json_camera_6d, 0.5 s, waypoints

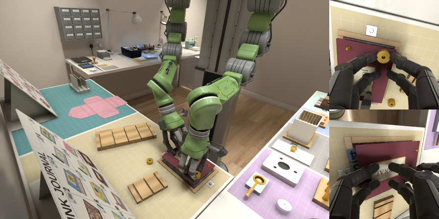R 58 154 681, 30 95 11, 61 -10 -78, 15, tips 18 -16 146, 18 16 147, -18 16 147, -18 -16 147. L 91 202 602, -5 87 49, -60 36 -71, 20, tips 19 17 147, 18 -20 147, -18 -13 145, -18 13 145. Base. Camera 518, 5 -87 -49
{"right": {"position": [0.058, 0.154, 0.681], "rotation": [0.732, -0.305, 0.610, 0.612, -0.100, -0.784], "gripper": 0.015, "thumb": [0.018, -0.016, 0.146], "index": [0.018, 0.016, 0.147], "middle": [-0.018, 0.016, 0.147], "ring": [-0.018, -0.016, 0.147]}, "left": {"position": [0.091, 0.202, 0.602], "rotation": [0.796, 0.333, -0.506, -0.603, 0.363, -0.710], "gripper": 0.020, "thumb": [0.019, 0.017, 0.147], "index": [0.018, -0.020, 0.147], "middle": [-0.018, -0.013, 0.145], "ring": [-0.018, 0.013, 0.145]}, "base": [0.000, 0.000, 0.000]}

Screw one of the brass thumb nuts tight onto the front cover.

{"right": {"position": [0.058, 0.157, 0.684], "rotation": [0.730, -0.306, 0.611, 0.614, -0.097, -0.783], "gripper": 0.024, "thumb": [0.018, -0.025, 0.149], "index": [0.018, 0.016, 0.147], "middle": [-0.018, 0.016, 0.147], "ring": [-0.018, -0.016, 0.146]}, "left": {"position": [0.093, 0.201, 0.605], "rotation": [0.657, 0.401, -0.638, -0.752, 0.289, -0.592], "gripper": 0.005, "thumb": [0.019, 0.010, 0.145], "index": [0.019, -0.009, 0.144], "middle": [-0.018, -0.009, 0.144], "ring": [-0.018, 0.009, 0.144]}, "base": [0.000, 0.000, 0.000]}
